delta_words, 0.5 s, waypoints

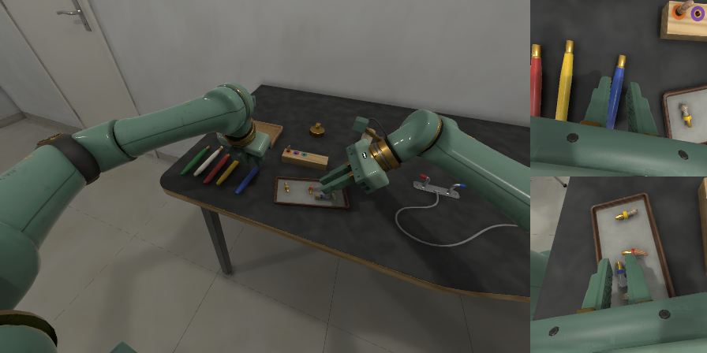R 144 365 348, -71 70 7, 10 0 100, 17. L -29 368 441, 18 91 38, 88 2 -47, 20. Camera 414, 0 70 72, 100 0 0

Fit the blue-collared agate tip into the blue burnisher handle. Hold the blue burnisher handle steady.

R down 25 near 3 L down 26 near 1 tipaway 0
